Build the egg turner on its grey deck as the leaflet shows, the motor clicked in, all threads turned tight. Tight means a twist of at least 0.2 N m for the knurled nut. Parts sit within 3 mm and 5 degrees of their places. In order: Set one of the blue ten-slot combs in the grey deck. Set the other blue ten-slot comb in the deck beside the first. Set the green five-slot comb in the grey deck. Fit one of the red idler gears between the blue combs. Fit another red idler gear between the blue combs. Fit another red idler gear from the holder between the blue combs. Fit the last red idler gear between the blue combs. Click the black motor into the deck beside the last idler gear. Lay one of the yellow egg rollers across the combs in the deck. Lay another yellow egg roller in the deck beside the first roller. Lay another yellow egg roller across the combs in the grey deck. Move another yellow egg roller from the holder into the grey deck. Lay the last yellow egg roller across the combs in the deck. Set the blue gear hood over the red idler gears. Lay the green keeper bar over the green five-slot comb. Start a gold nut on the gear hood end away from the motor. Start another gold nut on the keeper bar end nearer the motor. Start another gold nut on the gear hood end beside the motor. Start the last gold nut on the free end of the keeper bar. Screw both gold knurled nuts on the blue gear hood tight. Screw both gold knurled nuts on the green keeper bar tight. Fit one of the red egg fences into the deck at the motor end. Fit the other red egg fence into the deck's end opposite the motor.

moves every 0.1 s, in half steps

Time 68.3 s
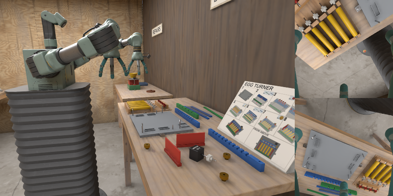C512 R456523496500600500485500599142t500418647i571541647m429541647e462484429 L484527588500600500515500401142t500582647i571459647m429459647e427478628

R498498498t500501500i499500500m501500500 L498498498
R503494491t500509500i492496500m508496500
R509490482t500512500i490494500m510494500
R522496464500494500500t500511500i491494500m509494500
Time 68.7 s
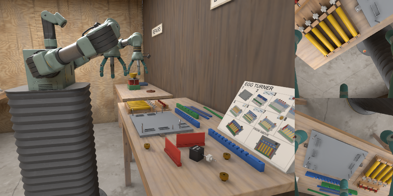C512 R457522495500600500485500599128t500428647i562536647m438536647e461484428 L484527588500600500515500401142t500582647i571459647m429459647e427478628

R534510443500486500500t500508499i491495499m509495499
R547528424500476500500t500506500i491495500m509495500
R557544410500468500500t500505500i491495500m509495500
R562556403500464500500t500506500i490494500m510494500
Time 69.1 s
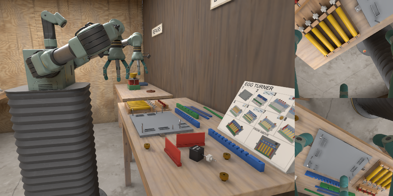C512 R465527483499600500472500596107t500436647i552530647m448530647e457485418 L484527588500600500515500401142t500582647i571459647m429459647e427478628

R563560399500462498500t500507500i490494500m510494500
R563562399500460498500t500508500i490494500m510494500
R561564400500460498500t500508500i490494500m510494500
R561564402500460498500t500508500i490494500m510494500
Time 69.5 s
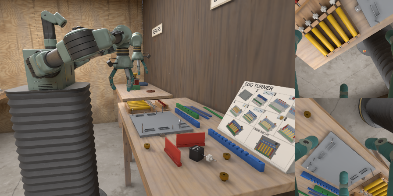C512 R475537467500600500452499588083t500445647i540523647m460523647e449491404 L484527588500600500515500401142t500582647i571459647m429459647e427478628

R563564401500460498500t500508500i490494500m510494500
R562562403500460498500t500508500i489494500m511494500
R559558408498462500500t500511500i495497500m505497500
R544544427498470500500t500512500i495497500m505497500
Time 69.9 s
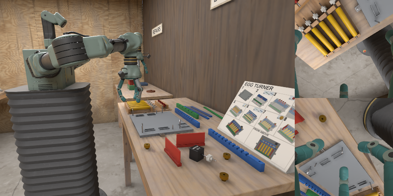C512 R485547451499600500434499575060t500456647i531518647m469518647e443496397 L484527588500600500515500401142t500582647i571459647m429459647e427478628

R525526457t500512500
R509510482500492498500t500505499i492495498m508495498
Rt500520493i473485487m527485487
Rt500506499i493496498m507496498
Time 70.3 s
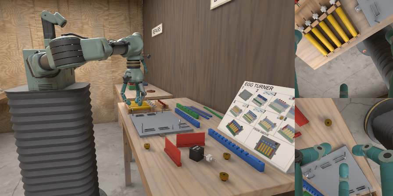C512 R488550447500600500430500571026t500472644i515509642m485509642e441497395 L484527588500600500515500401142t500582647i571459647m429459647e427478628

Rt500519494i482490491m518490491
Rt500493503i515509506m485509506
Rt500493503i514508505m486508505
hold
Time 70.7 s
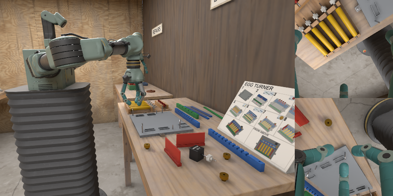C512 R488550447500600500430500572039t500470646i523514645m477514645e441497395 L484527588500600500515500401142t500582647i571459647m429459647e427478628

R496496501
hold
hold
R496498501
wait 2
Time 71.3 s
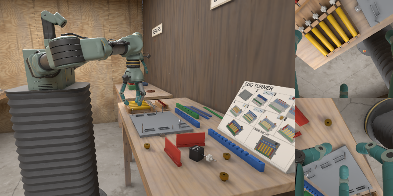C512 R487550447500600500430500572047t500468647i527516646m473516646e441497395 L484527588500600500515500401142t500582647i571459647m429459647e427478628

B501499501
B505493509
B513483523
L502500498 B523471539
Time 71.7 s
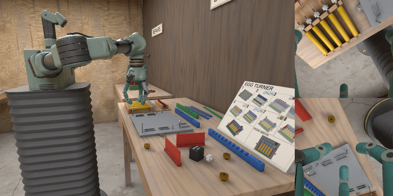C512 R491549449500600500428500570048t500468647i527516646m473516646e447497394 L483527590500600500518500402142t500582647i571459647m429459647e426478627

B531461551
B537455559
B540452563
B540453564
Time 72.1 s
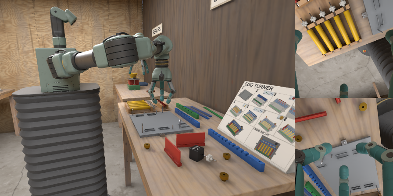C512 R522550457500600500417500555048t500468647i527516646m473516646e483497395 L489527593500600500536500407142t500582647i571459647m429459647e425478621

B536456560
R494496503 B531463551
B523471539
B514482524
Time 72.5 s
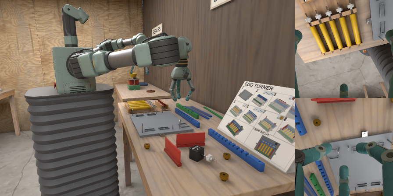C512 R543550467499600500410499543048t500468647i527516646m473516646e515497401 L491527597500600500548500412142t500582647i571459647m429459647e423478616

hold
hold
hold
hold
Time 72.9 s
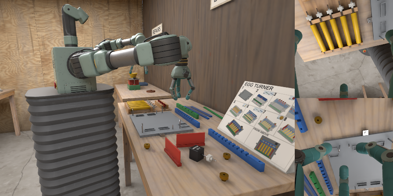C512 R542549468500600500409500542048t500468647i527516646m473516646e518497402 L489527598500600500549500413142t500582647i571459647m429459647e422478616

hold
hold
hold
hold
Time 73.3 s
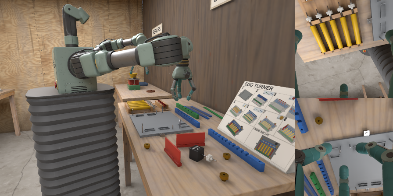C512 R543550468500600500409500542048t500468647i527516646m473516646e518497402 L491527598500600500549500413142t500582647i571459647m429459647e423478615

hold
hold
hold
R521514482500490500500
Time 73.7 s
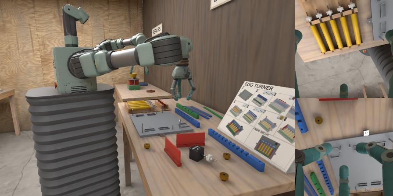C512 R543550468500600500409500542048t500468647i527516646m473516646e518497402 L491527598500600500549500413142t500582647i571459647m429459647e423478615

R545530466500480500500
R570548447500470500500
R586556436500464500500
R593562430500462498500
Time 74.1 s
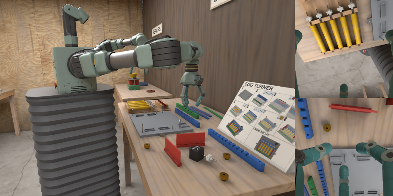C512 R554557460499600500404499527048t500468647i527516646m473516646e518500400 L490527598500600500549500413142t500582647i571459647m429459647e423478615

R595562428500460498500
R595564428500460498500
R595564428500460498500
R597564428500458498500
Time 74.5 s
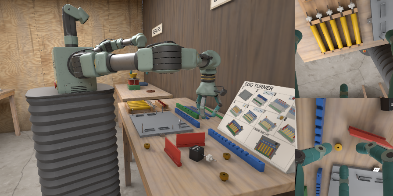C512 R570568448499600500400499505048t500468647i527516646m473516646e518504400 L490527598500600500549500413142t500582647i571459647m429459647e423478615

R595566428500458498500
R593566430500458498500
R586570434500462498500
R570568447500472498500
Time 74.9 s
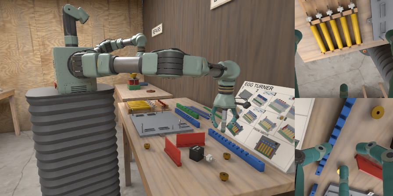C512 R585579437499600500401499483048t500468647i528516646m473516646e521509407 L490527598500600500549500413142t500582647i571459647m429459647e423478615

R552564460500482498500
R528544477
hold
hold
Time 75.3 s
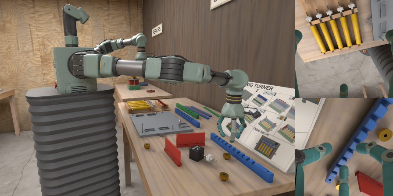C512 R590587433499600500403499477048t500468647i528516646m473516646e524514414 L491527598500600500549500413142t500582647i571459647m429459647e423478615

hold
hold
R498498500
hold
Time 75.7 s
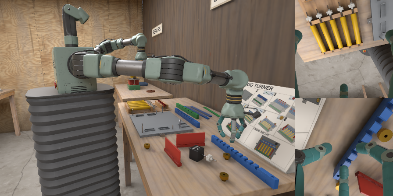C512 R590587433500600500403500477048t500468647i528516646m473516646e524514414 L490527598500600500549500413142t500582647i571459647m429459647e423478615

R497498484
R494496465
R489496441
R486496423
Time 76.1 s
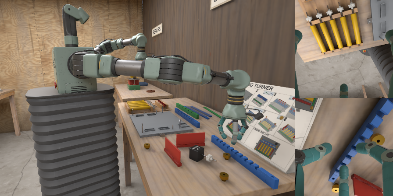C512 R590586427500600500403500477048t500468647i528516646m473516646e523514411 L490527598500600500549500413142t500582647i571459647m429459647e423478615

R488498421
R489498427
R491498449
hold
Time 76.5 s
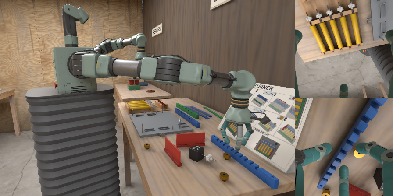C512 R588586416500600500403500477048t500468647i528516646m473516646e520514405 L490527598500600500549500413142t500582647i571459647m429459647e423478615

hold
hold
hold
R496498487
R491498475500502498500
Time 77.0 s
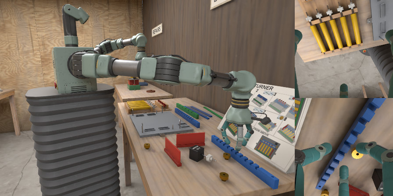C512 R588586415500600500403500477048t500468647i528516646m473516646e520514404 L491527598500600500549500413142t500582647i571459647m429459647e423478615

R491498473
hold
hold
hold
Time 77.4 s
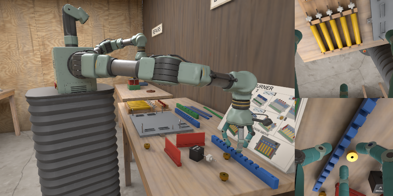C512 R587586412501600500402501478048t500468647i528516646m473516646e519514402 L490527598500600500549500413142t500582647i571459647m429459647e423478615

hold
R498508500500498502500
R498522500
R500534502
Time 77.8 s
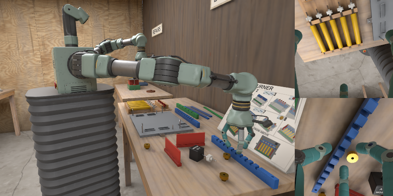C512 R587588412500600500403500478048t500468647i528516646m473516646e519514403 L490527598500600500549500413142t500582647i571459647m429459647e423478615

R500540500
R498534502
R496528501
hold
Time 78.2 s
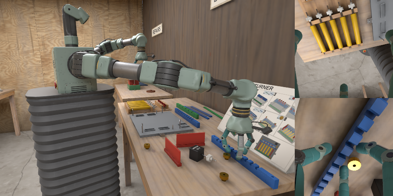C512 R588594412500600500403500477048t500468647i528516646m473516646e520518405 L491527598500600500549500413142t500582647i571459647m429459647e423478615

hold
R498500500
hold
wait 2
Rt500509502i493496501m507496501
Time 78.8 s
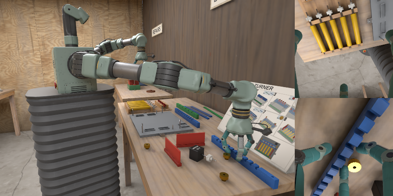C512 R588595412500600500403500477047t500468647i527516646m473516646e520519405 L490527598500600500549500413142t500582647i571459647m429459647e423478615

hold
Rt500511501i493496501m507495501
Rt500512498i493496499m507496499
hold
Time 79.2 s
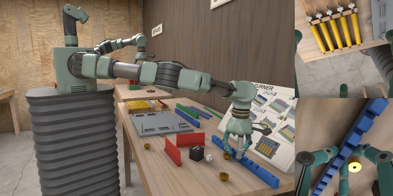C512 R588595412500600500403500477026t500482648i519512647m481511647e520519405 L490527598500600500549500413142t500582647i571459647m429459647e423478615

hold
Rt500508498i496496499m505496499
Rt500511496i494494498m506494498
Rt500514495i492492497m508493497
Rt500516493i491491496m508491496
Rt500517492i491489495m508489495
Rt500518491i491487494m508487494
hold
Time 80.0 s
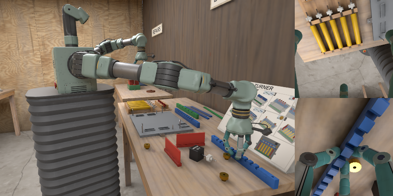C512 R588595412500600500403500477021t500485648i516511647m484511647e520519405 L491527598500600500549500413142t500582647i571459647m429459647e423478615

hold
R496488501
R496476501
R498460500
R498446498500498500500
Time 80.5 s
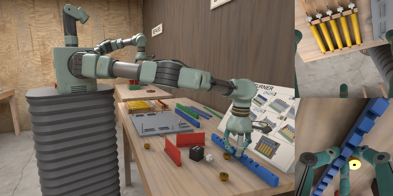C512 R588592412500600500403500477021t500485648i516511647m484511647e520517404 L491527598500600500549500413142t500582647i571459647m429459647e423478615

R496426501500484500500
R494408503502468500500
R493394507502452500500
R493394507500446500500
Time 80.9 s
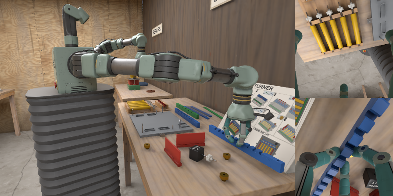C512 R588580412500600501407500464021t500485648i516511647m484511647e519510401 L491527598500600500549500413142t500582647i571459647m429459647e423478615

R493422507500458500500
hold
R496482501
hold
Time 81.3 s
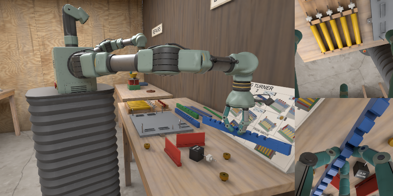C512 R587570413500600500415500448021t500485648i516511647m484511647e518505400 L490527598500600500549500413142t500582647i571459647m429459647e423478615

hold
hold
R493464507500480500500
R489430516500460500500
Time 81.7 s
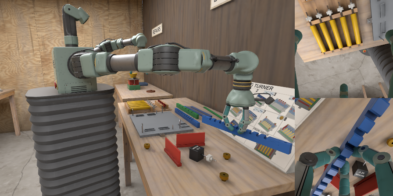C512 R587568414499600501417500444021t500485648i516511647m484511647e518505400 L491527598500600500549500413142t500582647i571459647m429459647e423478615

R481398530500440500500
R471388544500430500500
R459402566500424500500
R447428587500422500500
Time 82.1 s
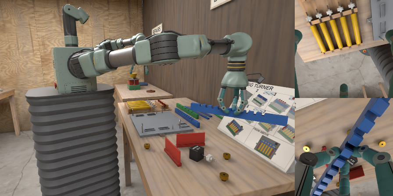C512 R583552421500600500445500417021t500485648i516511647m484511647e516496399 L490527598500600500549500413142t500582647i571459647m429459647e423478615

R438464605500420500500
R433492614500420500500
R432512616500420500500
R432522616500422500500
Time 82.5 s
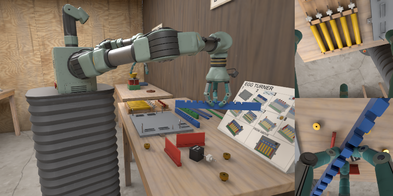C512 R573550439500600500486500401021t500485648i516511647m484511647e515494398 L491527598500600500549500413142t500582647i571459647m429459647e423478615

R432528616502422500500
R430528616502422502500
R430528616502422502500
R432528616500422500500
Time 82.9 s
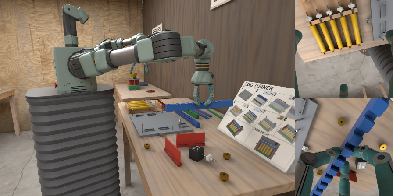C512 R562555458500600500530500405021t500485648i516511647m484511647e518495402 L491527598500600500549500413142t500582647i571459647m429459647e423478615

R432530616500422500500e524498557
R432528616500422500500
R432530616500422502500
R432528616502420502500
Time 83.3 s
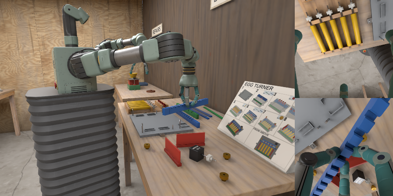C512 R552561477500600499568500426021t500485648i516511647m484511647e522494412 L490527598500600500549500413142t500582647i571459647m429459647e423478615

R432528616502420502500
R432528616502422500500
R432530616500422500500
R431530614500422500500
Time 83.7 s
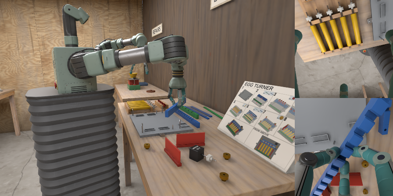C512 R541566496500600499593500463021t500485648i516511647m484511647e526495427 L490527598500600500549500413142t500582647i571459647m429459647e423478615

R431532614500422500500
R433534612502422500500
R436546609502422502500
R441556600502426502500
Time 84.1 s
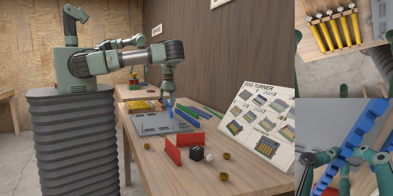C512 R531572515500600499600500506021t500485648i516511647m484511647e528497444 L490527598500600500549500413142t500582647i571459647m429459647e423478615

R453566578500446500500
R468568550500470500500
R482550526
hold
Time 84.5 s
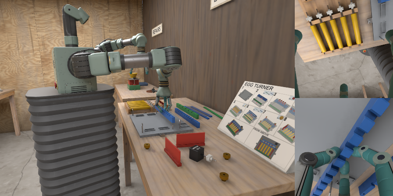C512 R526582523499600499597501524021t500485648i516511647m484511647e528503456 L490527598500600500549500413142t500582647i571459647m429459647e423478615

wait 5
R500498498
hold
hold
R499502496502498500500
